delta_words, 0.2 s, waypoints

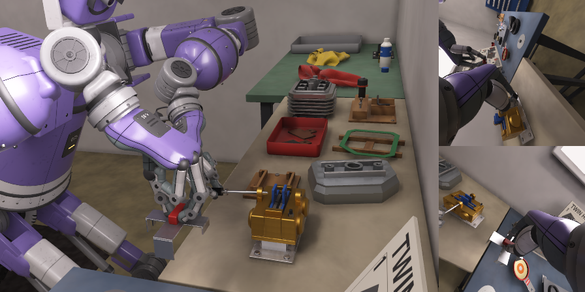R -74 282 498, 0 100 0, 95 0 -32, 7, tips 15 36 124, 23 58 125, 5 58 126, -10 43 56. L -33 352 680, 56 81 -19, 32 1 95, 0, tips 15 -35 124, 16 -57 125, 6 -44 71, -10 -40 63. Base. Camera 431, -3 37 93, 100 7 0

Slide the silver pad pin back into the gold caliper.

R right 0 close 7t500512496i499495498m500494498r500499501 L up 5 close 1t505464482i507534480m500500498r500500498 B500500500
